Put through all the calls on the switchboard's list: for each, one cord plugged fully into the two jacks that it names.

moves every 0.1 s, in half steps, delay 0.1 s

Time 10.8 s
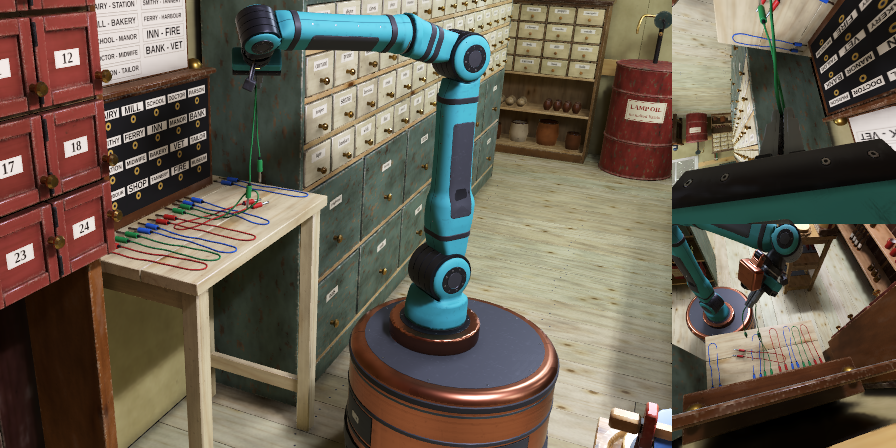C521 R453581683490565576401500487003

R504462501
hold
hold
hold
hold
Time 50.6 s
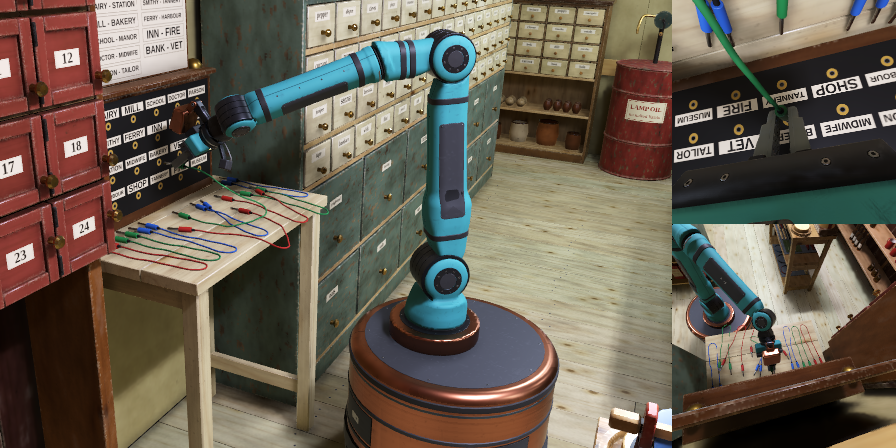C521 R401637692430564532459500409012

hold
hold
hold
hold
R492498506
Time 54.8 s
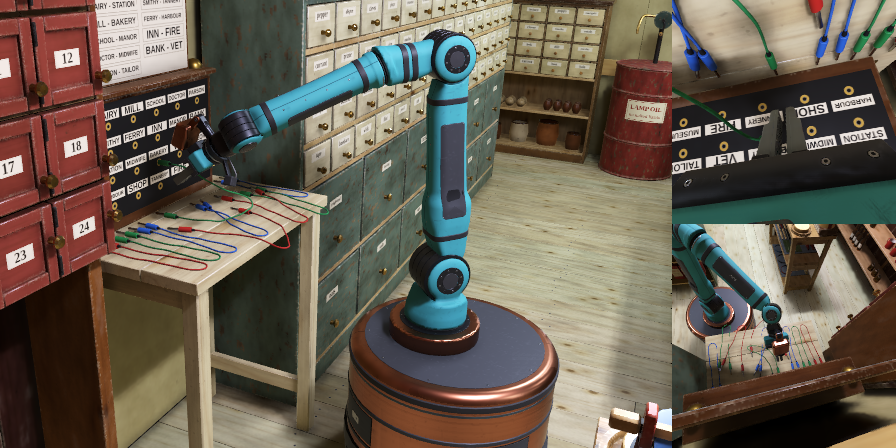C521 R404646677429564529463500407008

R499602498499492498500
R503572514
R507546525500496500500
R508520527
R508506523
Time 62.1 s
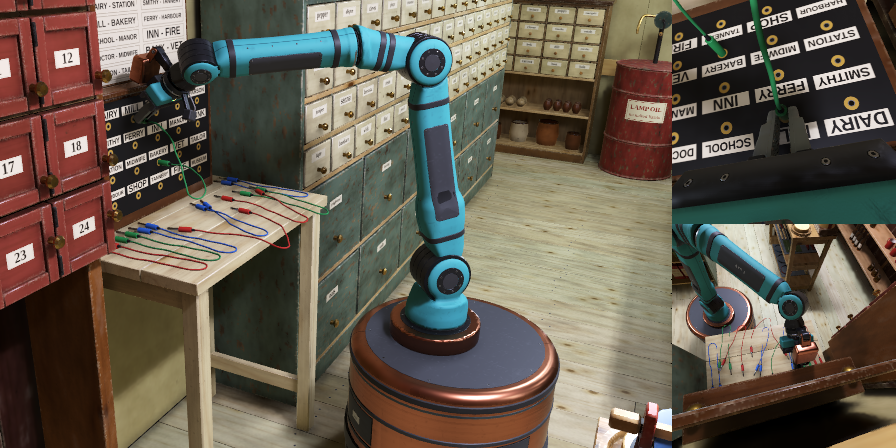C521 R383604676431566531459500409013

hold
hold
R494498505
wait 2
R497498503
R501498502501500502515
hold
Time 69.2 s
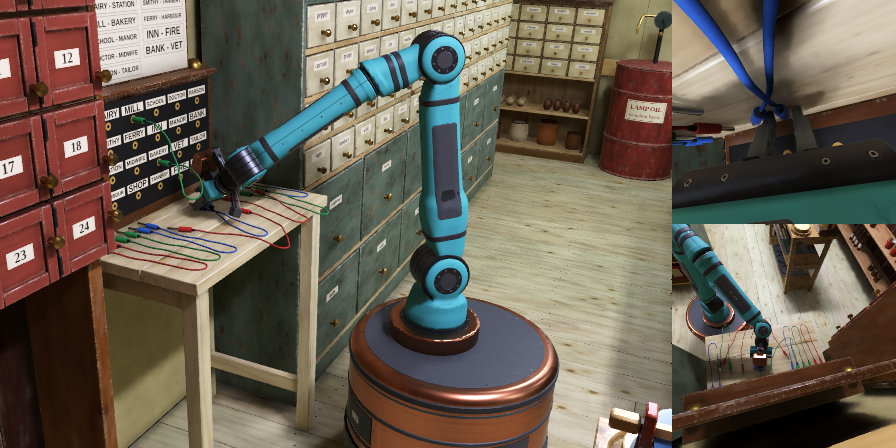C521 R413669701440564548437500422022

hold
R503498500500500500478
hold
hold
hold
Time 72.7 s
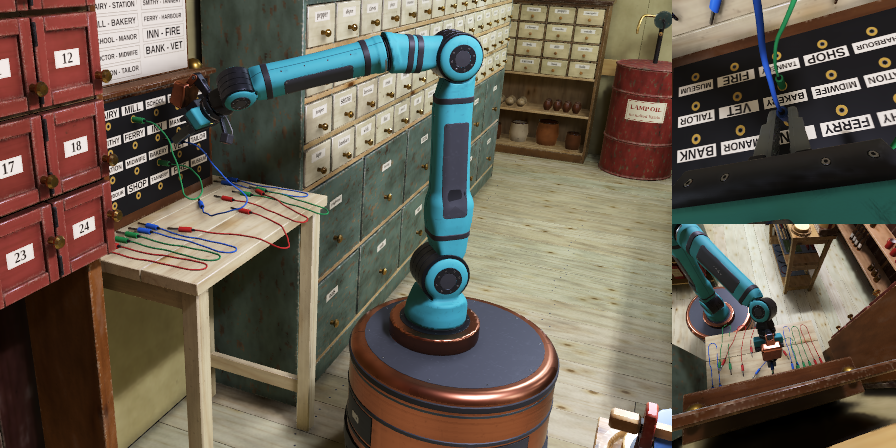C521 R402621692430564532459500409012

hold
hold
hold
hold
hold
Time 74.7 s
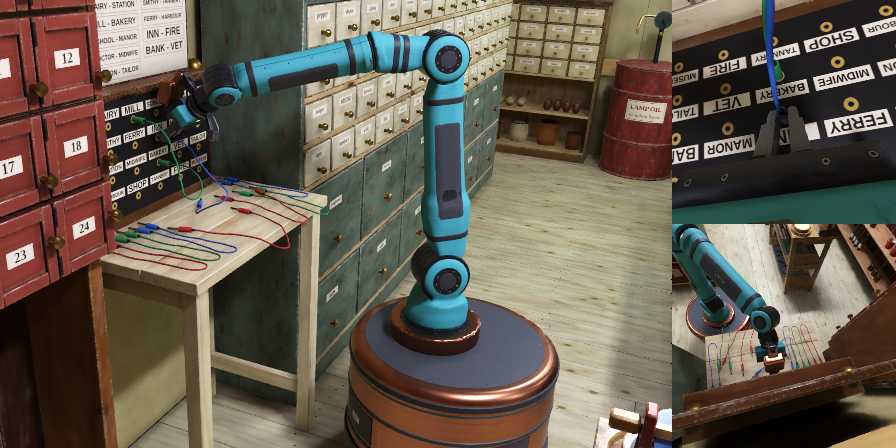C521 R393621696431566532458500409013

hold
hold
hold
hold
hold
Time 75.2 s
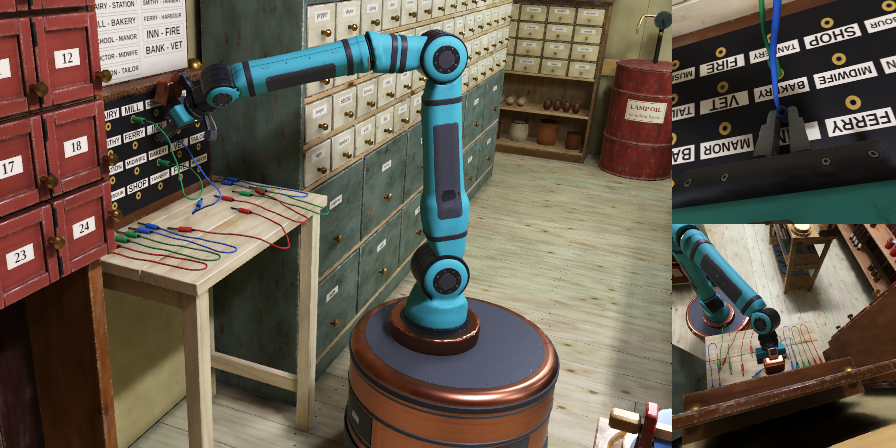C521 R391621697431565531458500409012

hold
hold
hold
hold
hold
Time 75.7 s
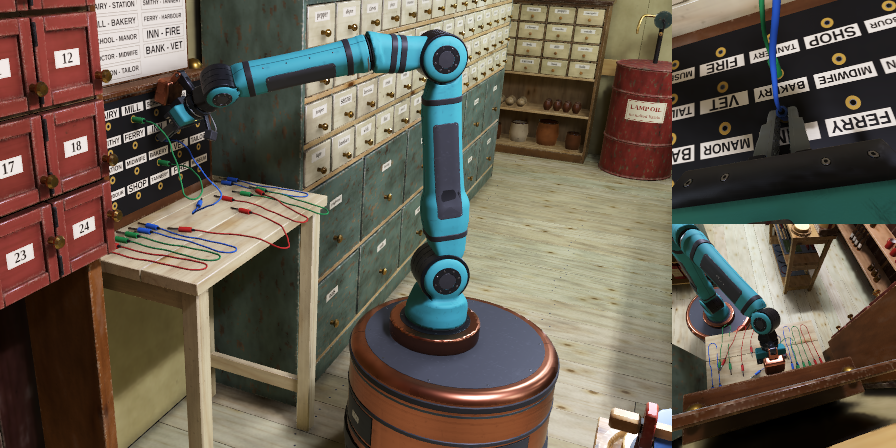C521 R391621697431565531458500409012

hold
R495498504
R501498502502500504515
hold
R503498501
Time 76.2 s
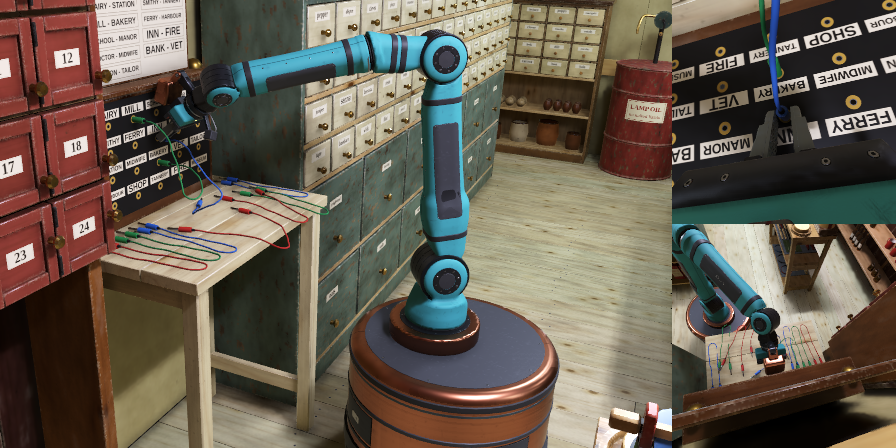C521 R391621697431565532458500409027

hold
R510494498
R524492491
R544488482
R569474473
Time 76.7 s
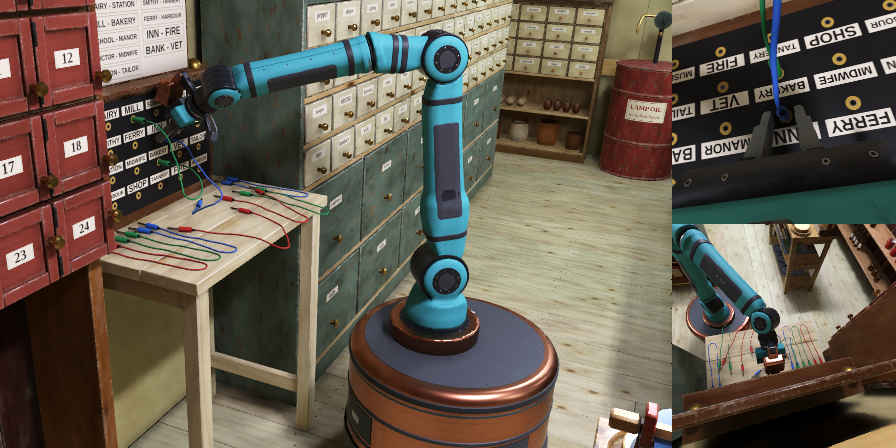C521 R393621696430564532458500409027

R583464471
R588462491
R588470519500500500503
R585492556
R582516579
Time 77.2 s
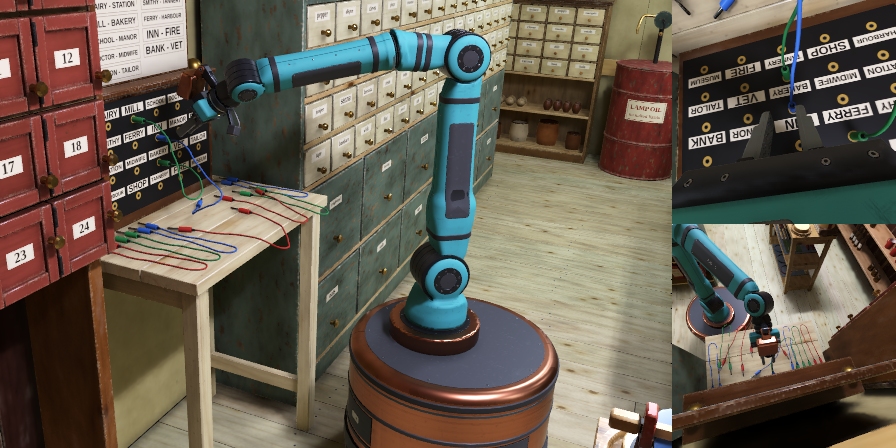C521 R408616694430564532459500409030

R572552586499502498500
R560582578499506498500
R546610563500508500500
R535624548500512500500
R526634532500514500500
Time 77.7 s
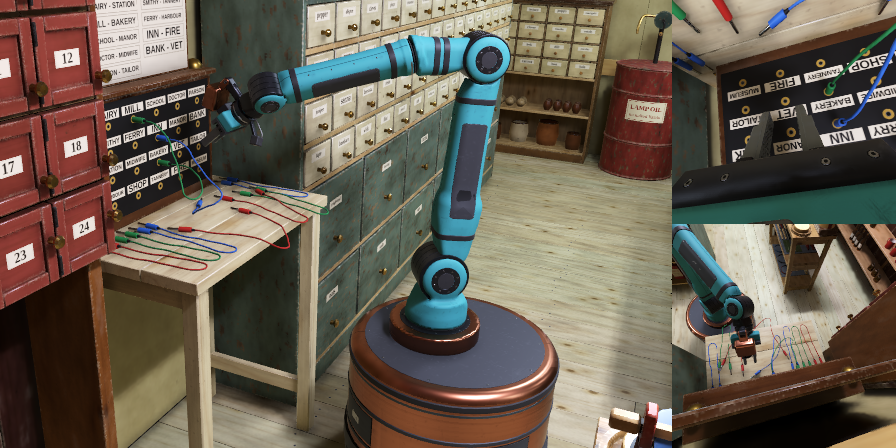C521 R420628709431564533456500410030

R516636519500518500500
R508636503500522500500
R500628488500526500503
R488606468500530500500
R476582451500532500500
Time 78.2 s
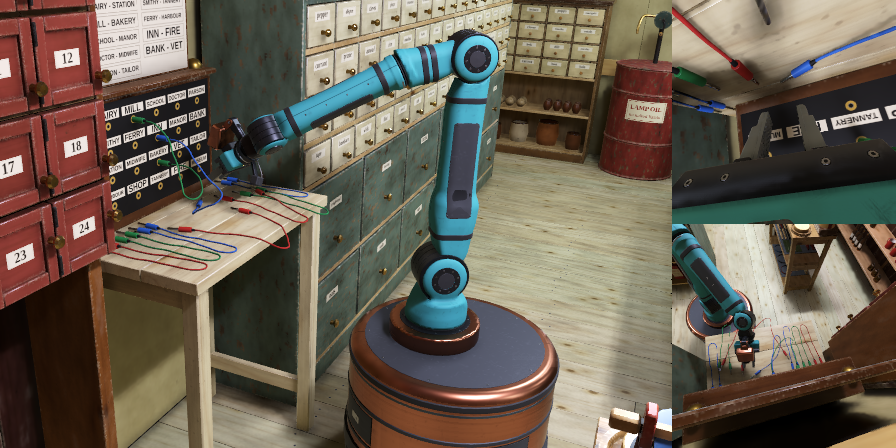C521 R422654711436564542445500417033

R472552446500530500500
R475528451500526500500
R483510464
R491502478500510500503
hold
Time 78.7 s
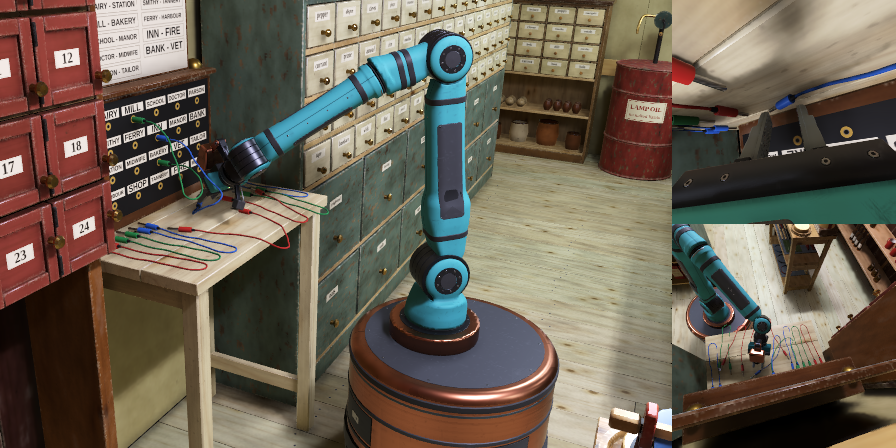C521 R417664701444564553431500428036

hold
R500496500
hold
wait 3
R500498503500512500500
R496500504500524500500
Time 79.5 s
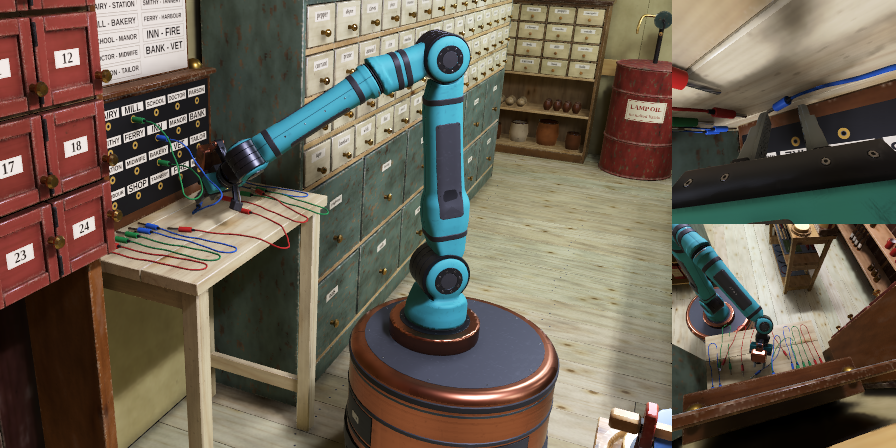C521 R416664701445564553430500428036

R491500506500536500500
R490504507500540500500
R488508514500534500500
R486516522500524500500
R484520527
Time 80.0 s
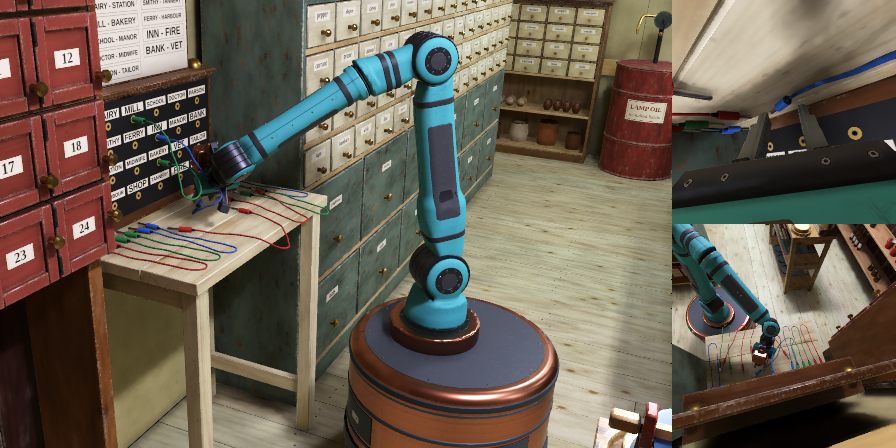C521 R414665702458564564417500445036

R484524528
R489518521
R493512515
hold
hold
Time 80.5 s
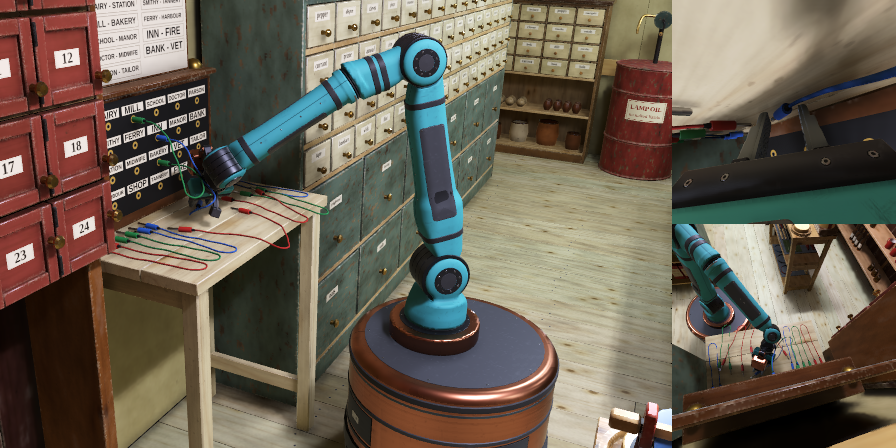C521 R412668706460564565415500448036

hold
R502498501500500500464
hold
hold
hold
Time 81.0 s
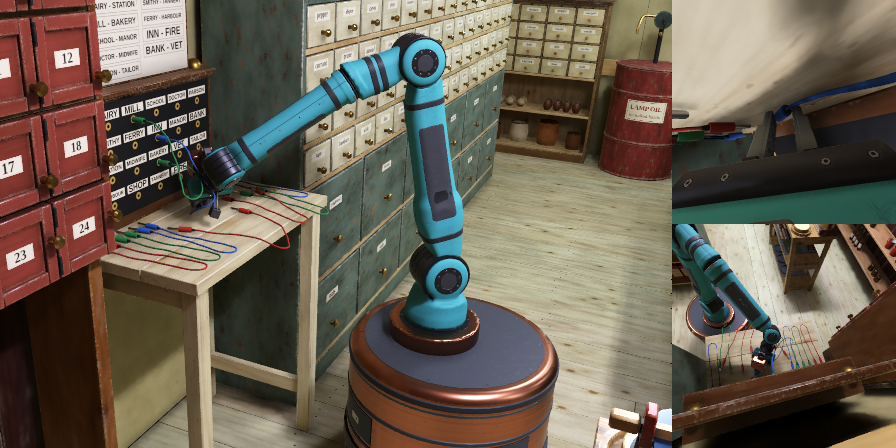C521 R411669707460564566415500448013

hold
hold
hold
hold
R513480487
R525466475500496500500
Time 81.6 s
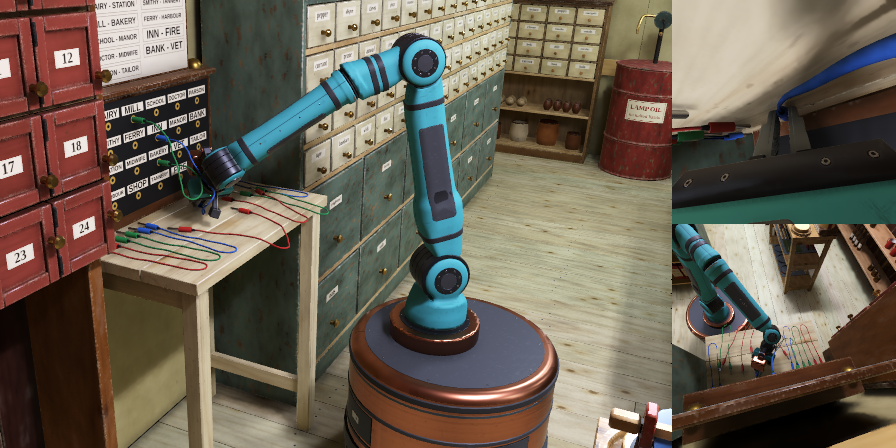C521 R411669707460564566415500448013

R538456481500480500500
R547458500500462500500
R544464524500442500500
R535464537499430502500
R512456536499426502500
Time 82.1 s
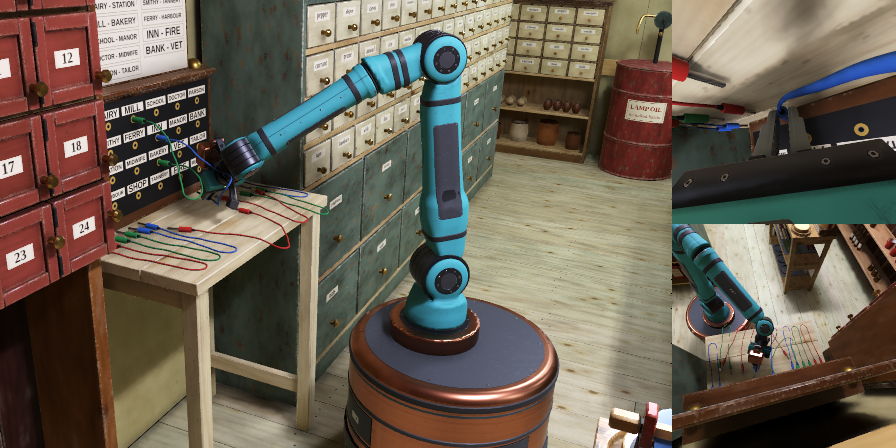C521 R418662706448564557426501432013

R488446525499428501500
R468450521500446500500
R458462520501466502500
R462478518
R473490513
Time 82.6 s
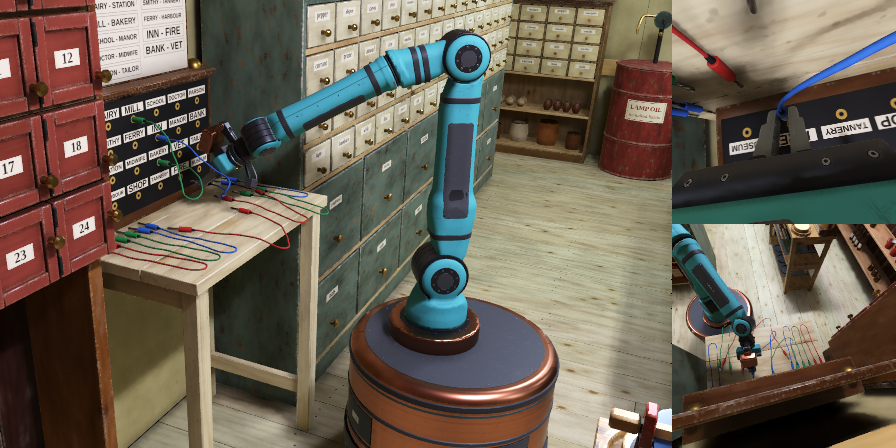C521 R414655711431565533457500410013

hold
hold
hold
hold
hold
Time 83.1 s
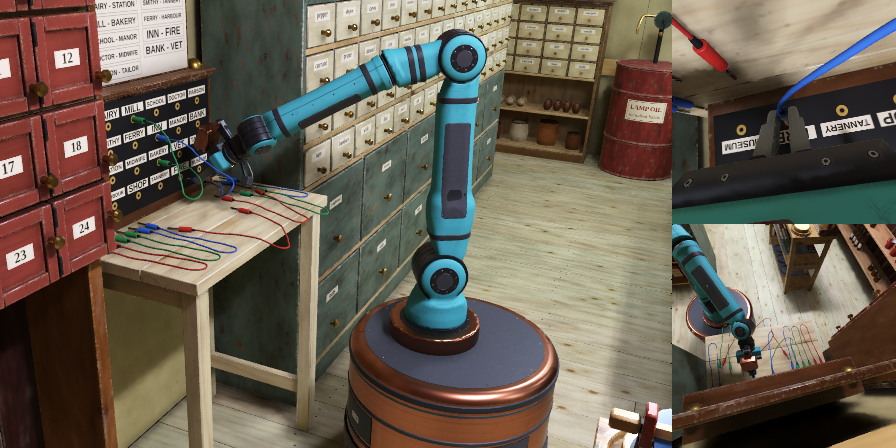C521 R412654712430564532458500409013

hold
hold
hold
hold
hold
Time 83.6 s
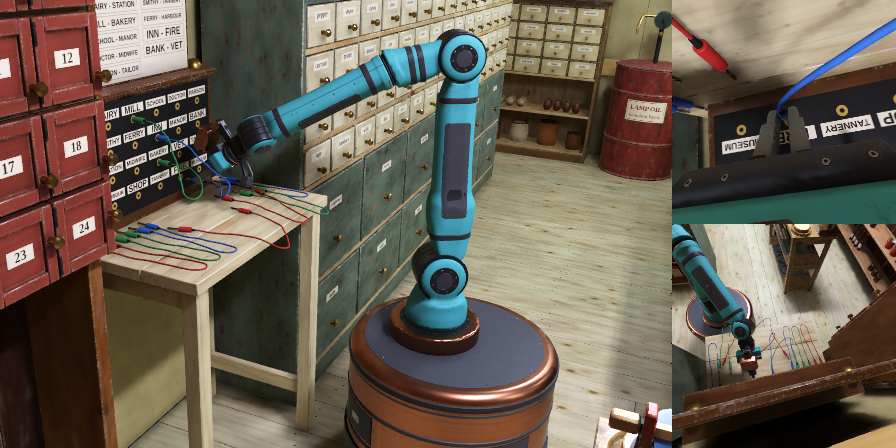C521 R412654712430564532458500409013

hold
hold
hold
hold
R491496504
R480496509
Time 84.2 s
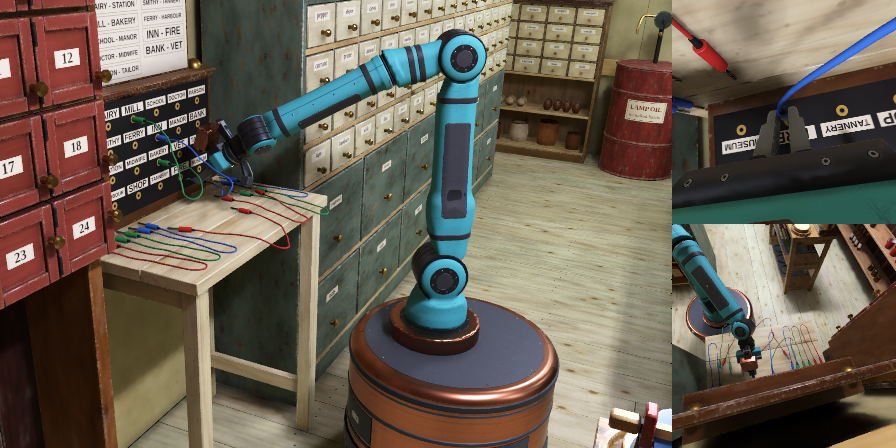C521 R412654712430564532458500409013

R469496514
R466496518
R464498518
R464498518
R464498518
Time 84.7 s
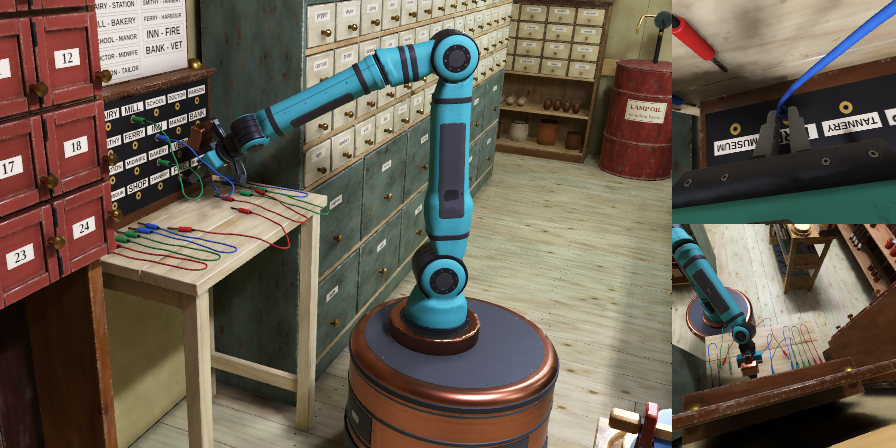C521 R406654715430564532458500409013

R466498518
R472498515
R477498513
hold
hold
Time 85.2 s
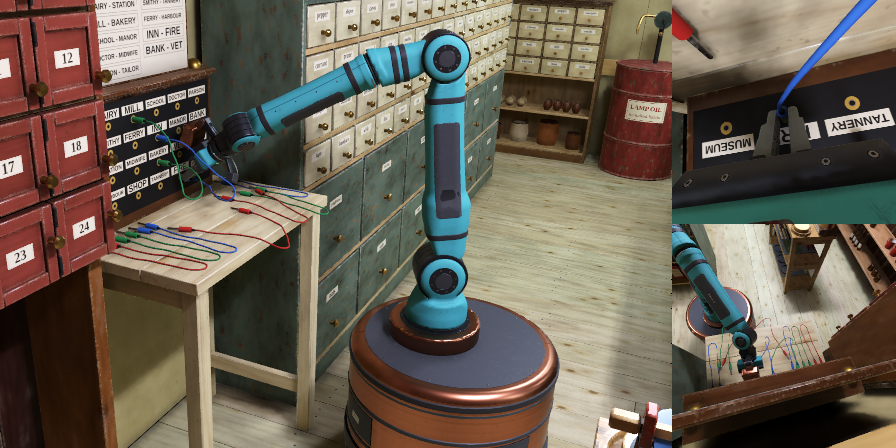C521 R401654717431565532458500409013

R495498504
R501498502499500503514
R503498501
hold
R506496499501500502500
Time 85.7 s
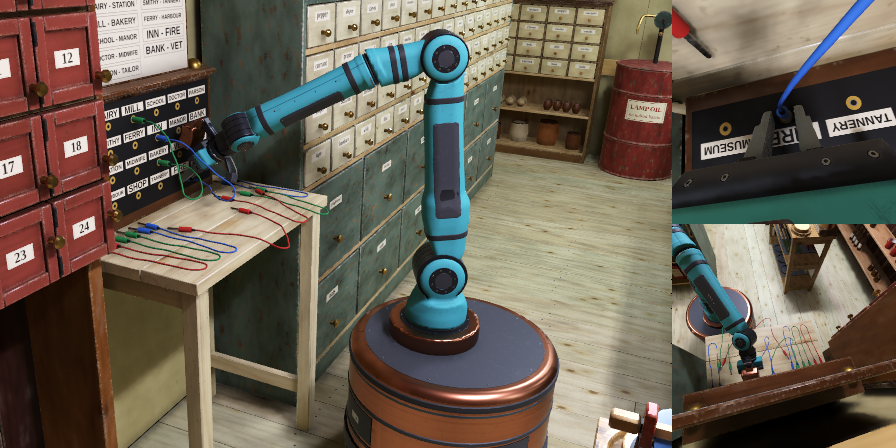C521 R401654717431565531459500409027

R509494496
R525492488
R546488479
R568472471
R582462467
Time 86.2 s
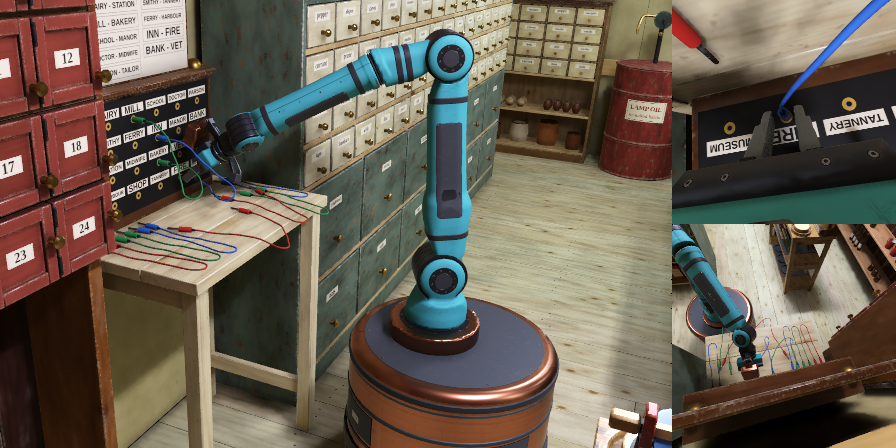C521 R406653715430564532459500409027

R585460479
R582468491
R569478506
R557486514
R554510517
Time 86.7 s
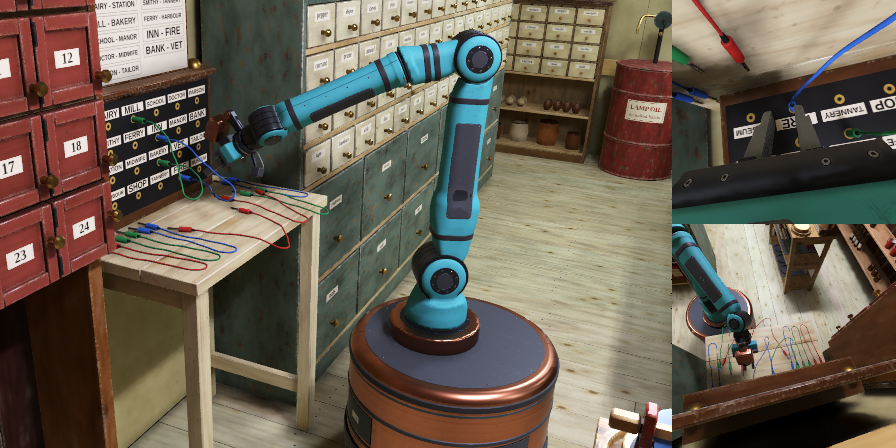C521 R420647712430564532459500409027

R559538513500502500500
R569564512
R575578510
R569574510
R554558508
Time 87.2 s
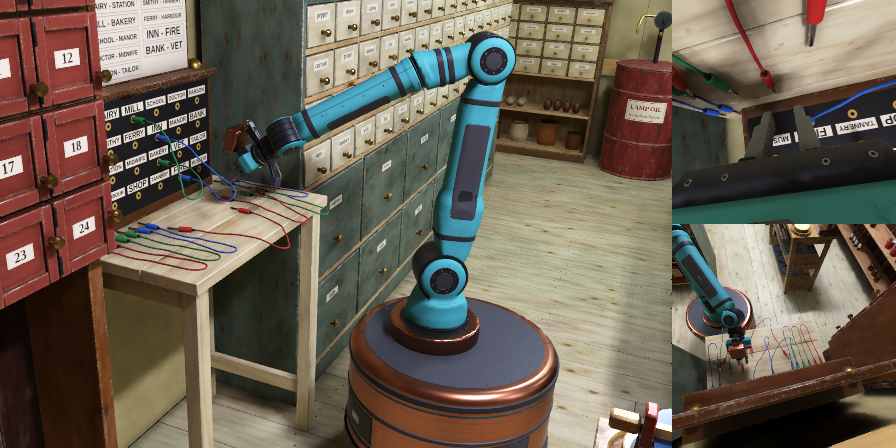C521 R433658715430564532458500409027

R536540506
R523522503
R512510501
hold
hold
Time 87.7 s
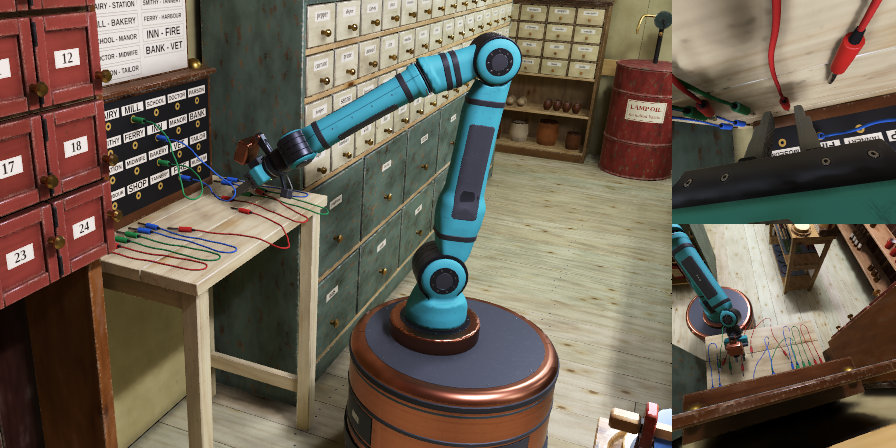C521 R437663716430564532458500409027

R502498499
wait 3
R487504506
R474510510500502500500
R463518515
R461522516
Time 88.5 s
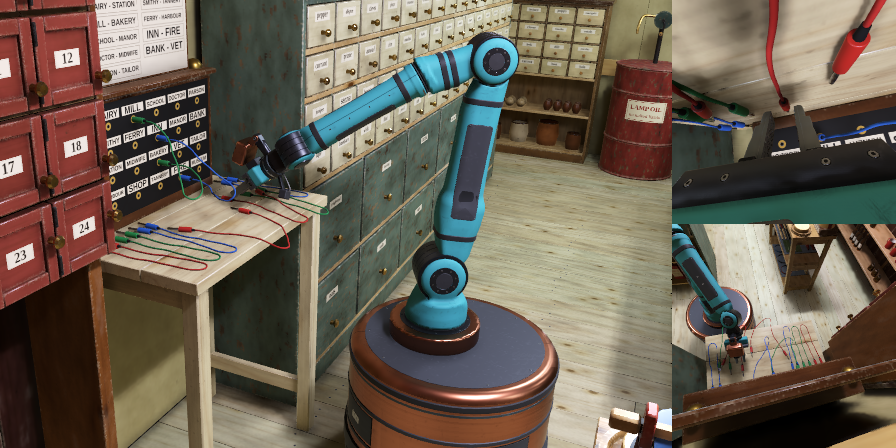C521 R435664717430564532458500409027

R469522514
R475518512
R484512508
R489506505
hold
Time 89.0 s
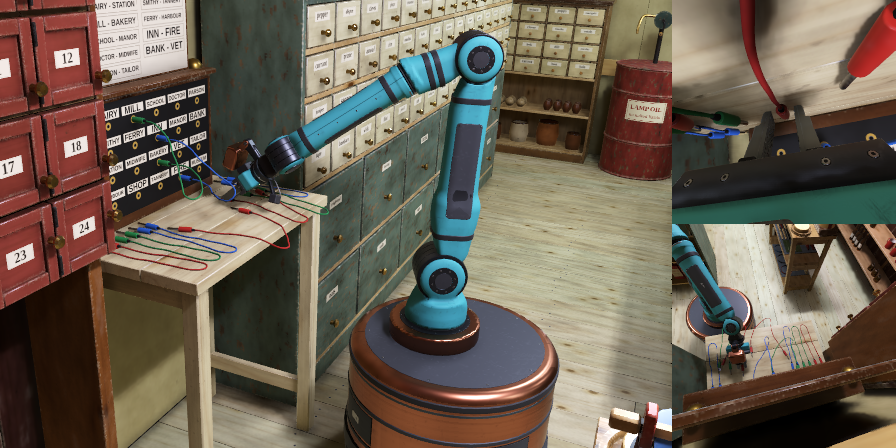C521 R429668719431564533457500410027

hold
hold
R502498499500500500473
hold
hold
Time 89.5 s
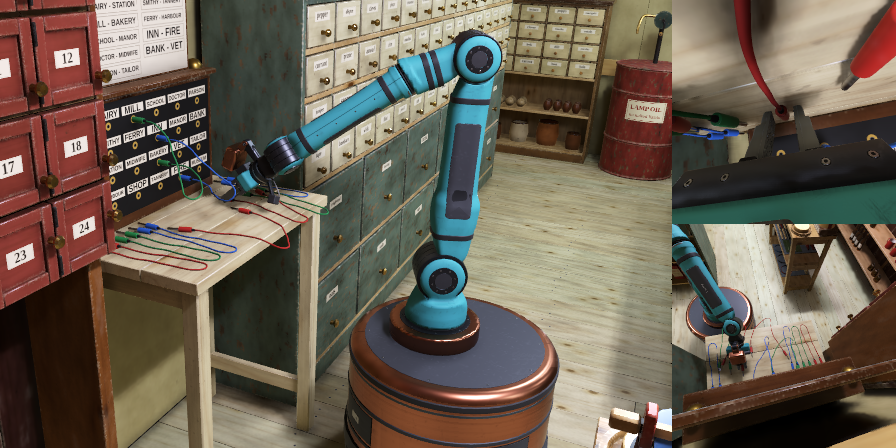C521 R429669719431564533457500410015

hold
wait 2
R507474497
R509446491
R503406483
R491378476500498500500
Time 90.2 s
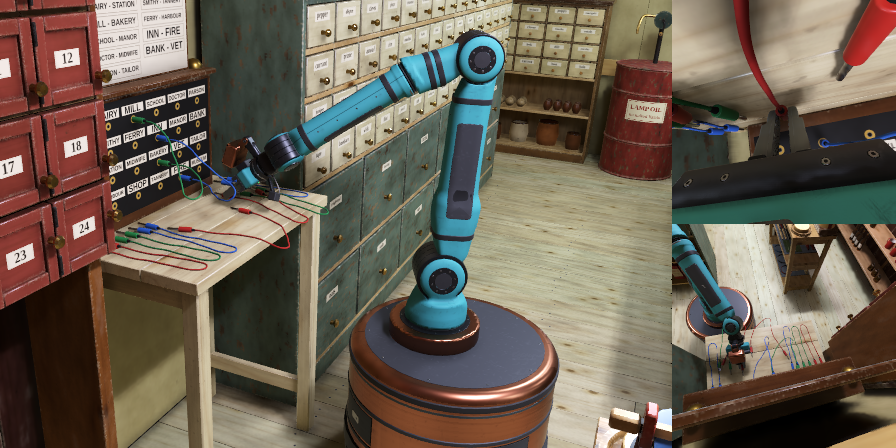C521 R429663718431564533457500410013

R475362470
R465354468
R461352468
R459354468
R451368476
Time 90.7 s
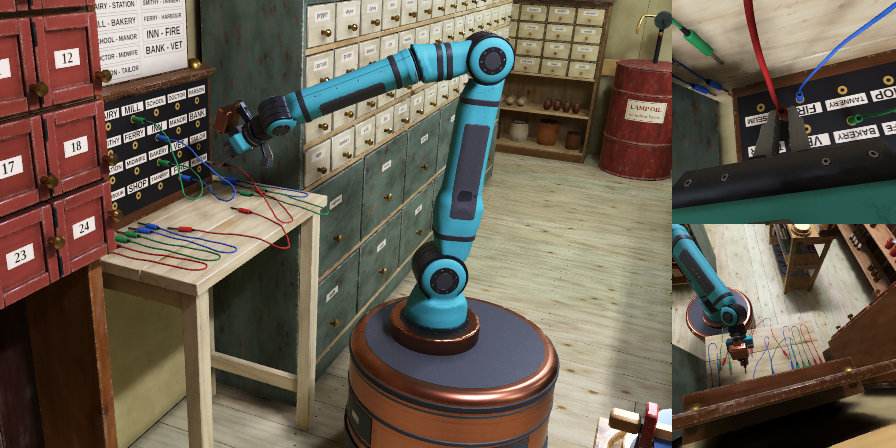C521 R424639713431565532458500409013

R443388487500498500500
R441422501
R443452511
R459478512
R475490512
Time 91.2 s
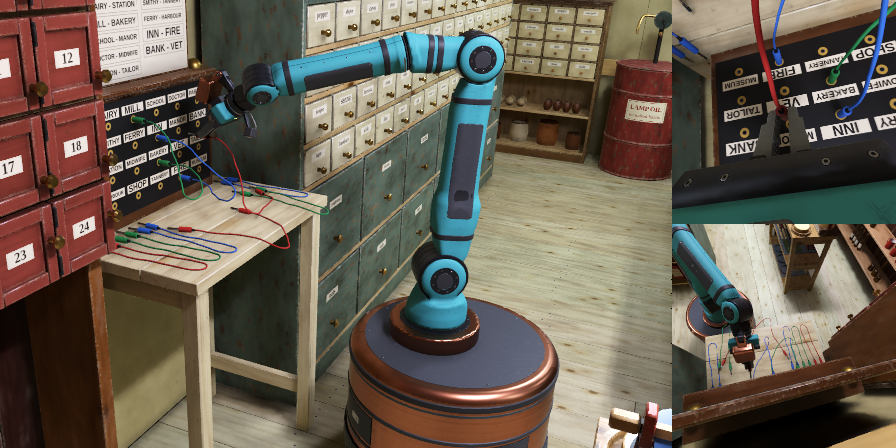C521 R413622712431565532458500409013

hold
R497496503501500502500
hold
hold
hold
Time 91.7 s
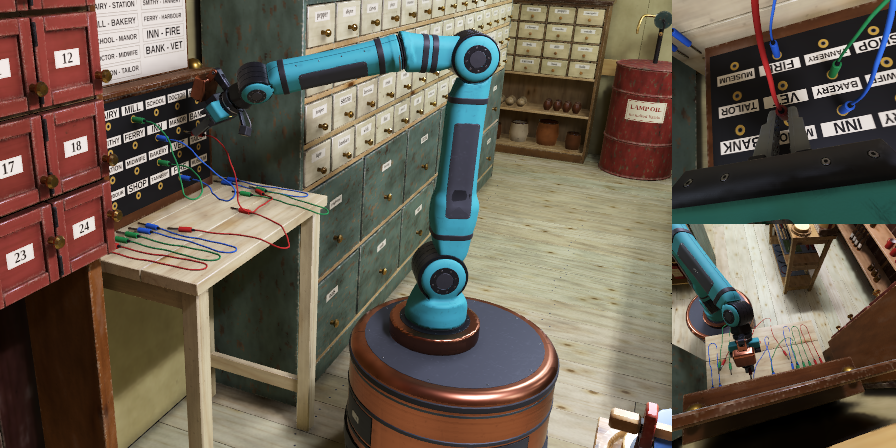C521 R411621713430564532458500409013

hold
hold
R491496504
R480496509
R469496514
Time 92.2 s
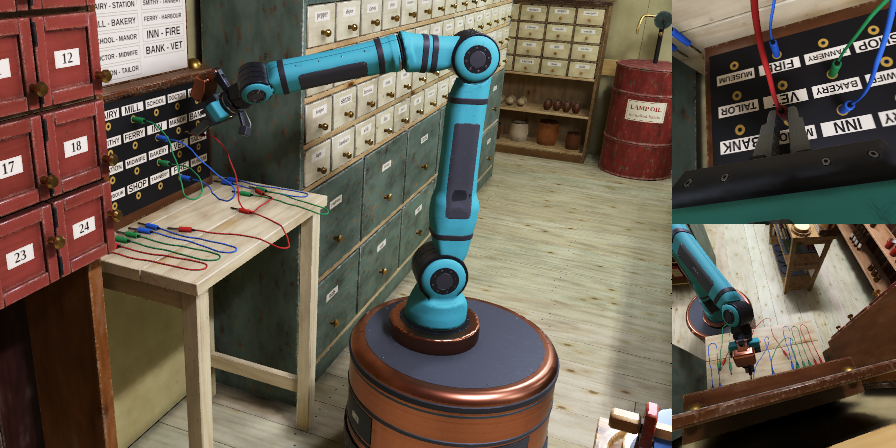C521 R410621713430564532459500409013

R464498518
R464498518
R464498518
R466498518
R466498518
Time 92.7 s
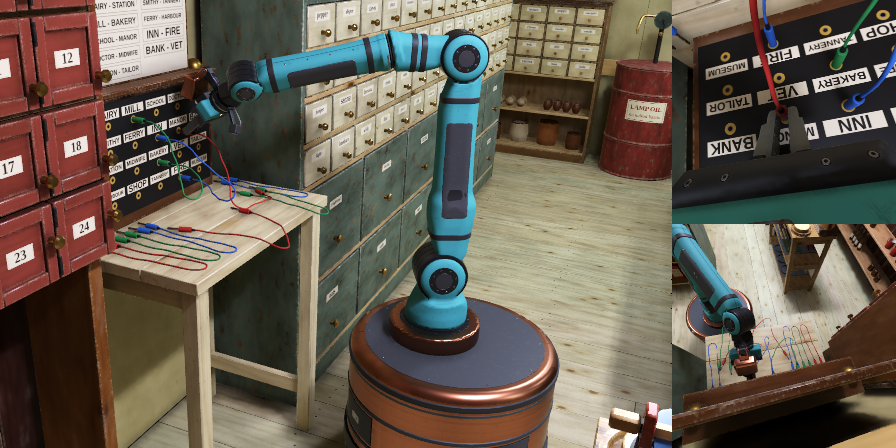C521 R403621716431565532459500409012

R472498515
R475498513
hold
hold
hold
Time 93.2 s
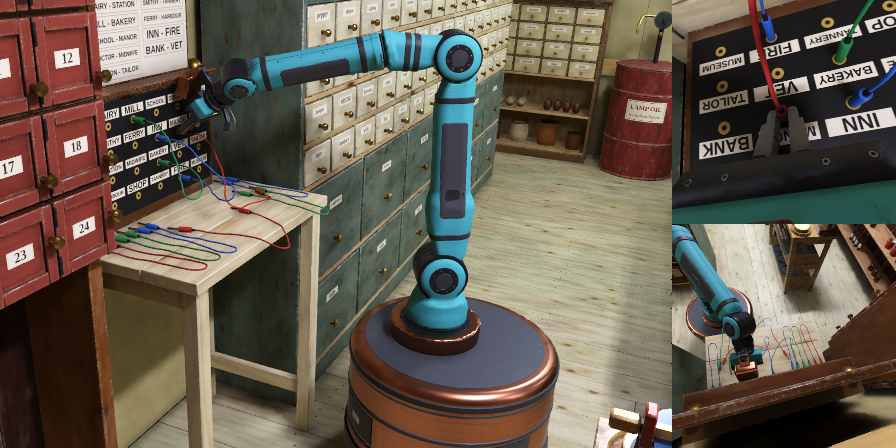C521 R400621717432566531459500409013

hold
R495498502
R500498500501500506514
hold
R503498501
R508496498501500502500
R512494497
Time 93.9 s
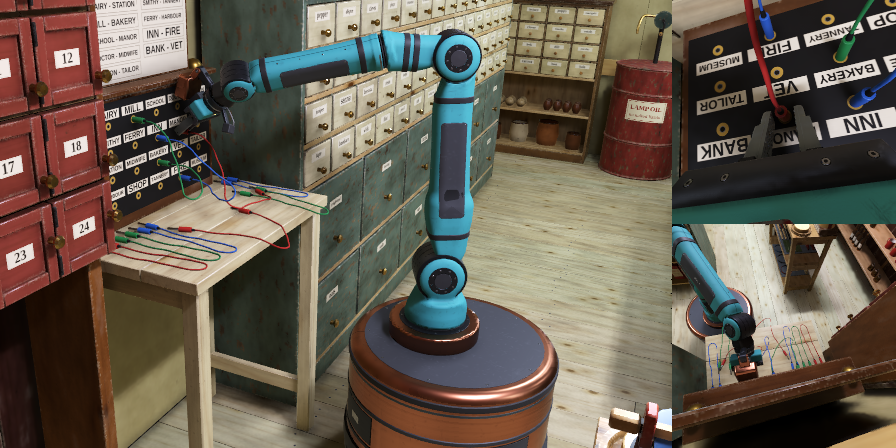C521 R400621718430564532458500409027

R526492490
R548488480
R572472469
R588462466
R594466485500502500500
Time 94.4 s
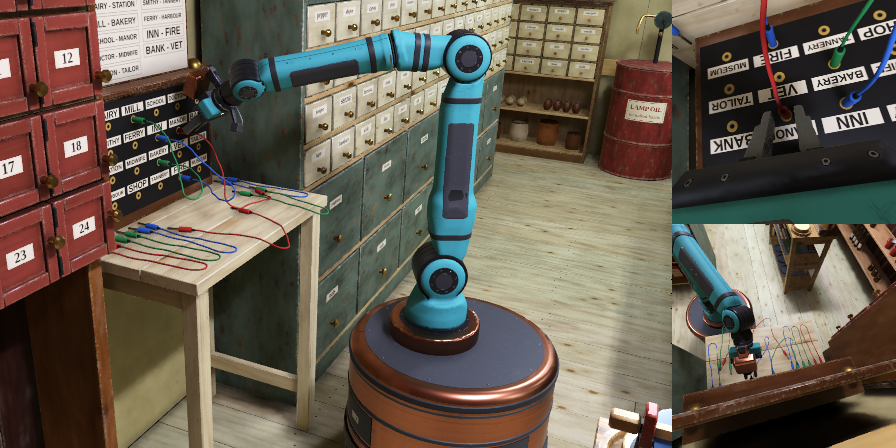C521 R407619714430564532458500409027

R595480510500504500500
R592516528500506500500
R588550538500508500500
R590582539500510500500
R591602540500510500500
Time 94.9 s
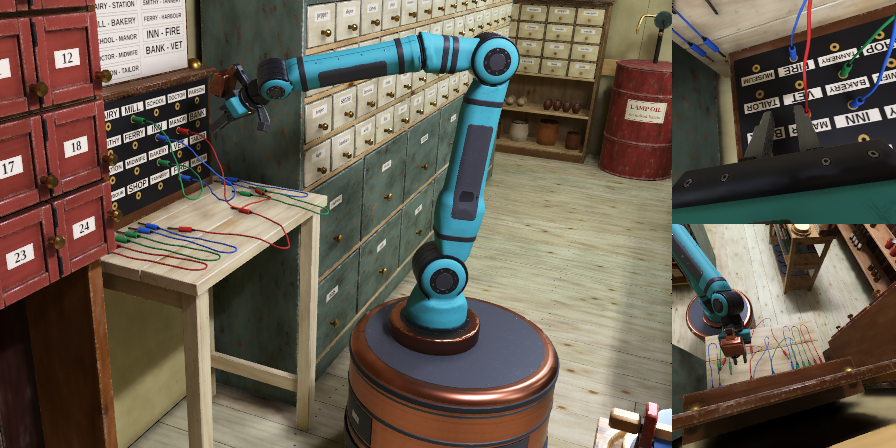C521 R424620716431564534456500410027

R591614539500512500500
R592620538499512498500
R592620537499512498500
R592620538499512498500
R590616536500510500500
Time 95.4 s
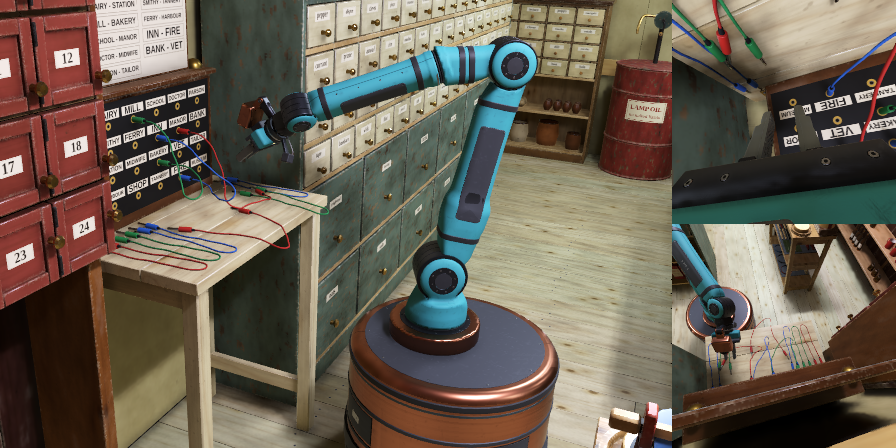C521 R443645725434564539448499414027

R583610534500510500500
R571590527500508500500
R555568519
R537544512502504499500
R522526507
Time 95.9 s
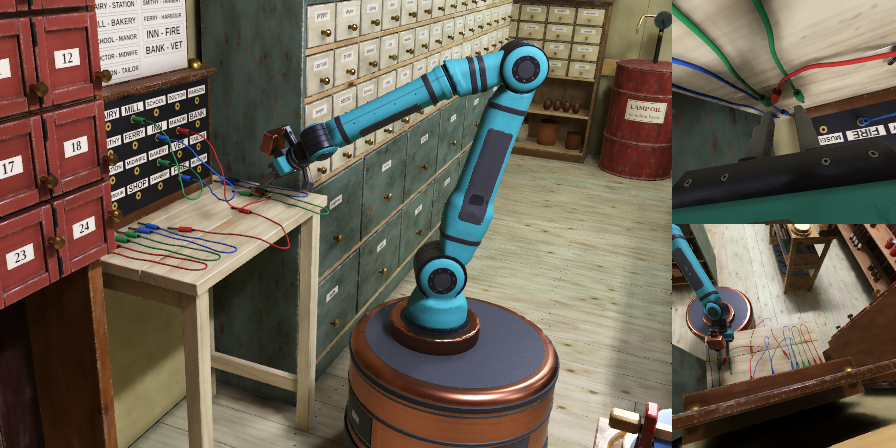C521 R455661730436564542444499417027

hold
R506504501499502498500
hold
hold
hold
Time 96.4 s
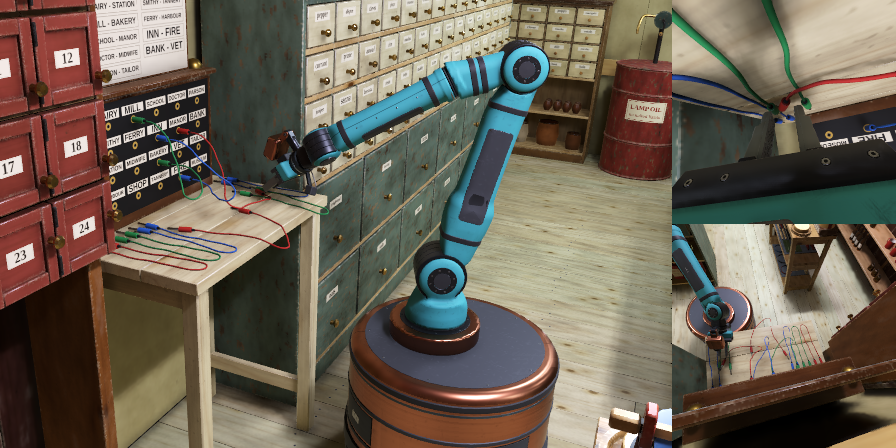C521 R457664731437565543443500418027

hold
R488504503501506502497
R477512509501512502500
R468520513500514500500
R469524515500512500500
R474520515
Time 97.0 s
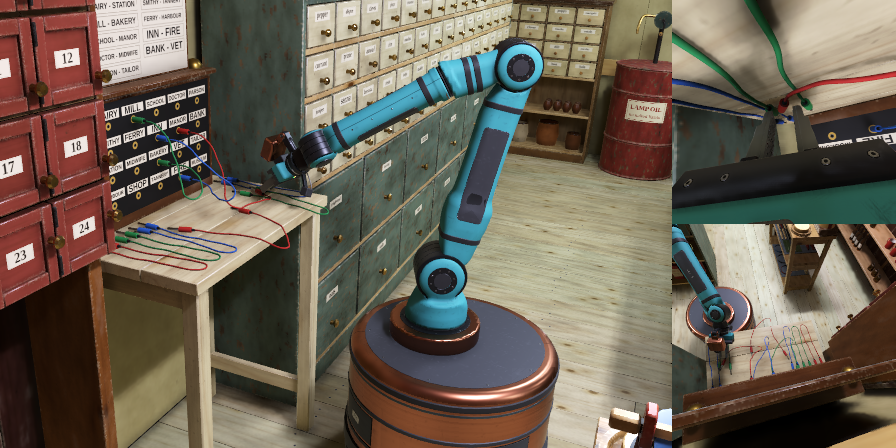C521 R455665732439564546440500420024

R481516515
R487510510
R492508506
hold
hold
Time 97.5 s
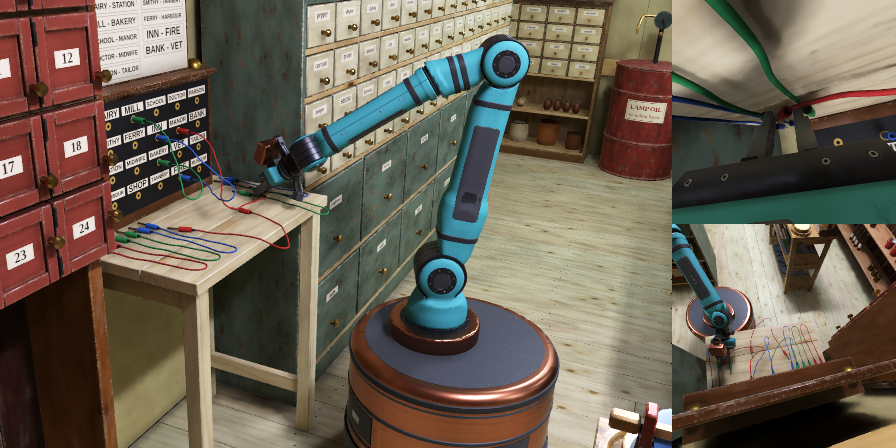C521 R450668734440564548437500422024

R500502503500500500476
hold
hold
hold
hold
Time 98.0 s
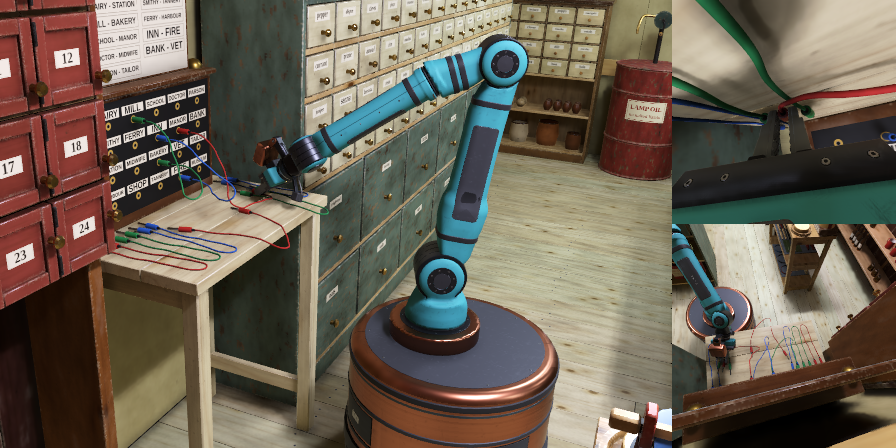C521 R450669734440564548437500422013

hold
hold
hold
hold
hold
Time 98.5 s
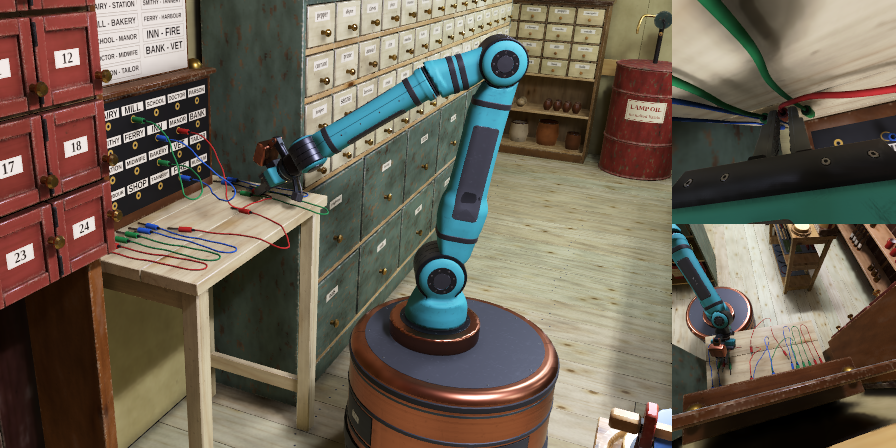C521 R450669734440564548437500422013

hold
hold
hold
hold
R505476493
